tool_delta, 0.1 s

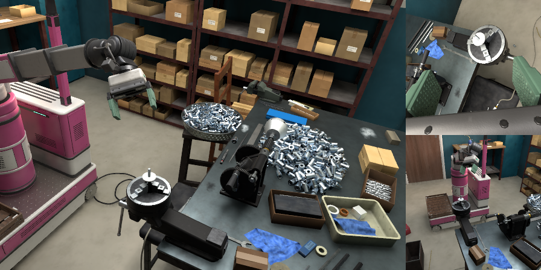R -146 415 734, 33 64 -69, -93 33 -14, 94. Camera 1521, 6 55 84, 99 -10 0

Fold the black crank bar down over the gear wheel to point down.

R494456539505473520500
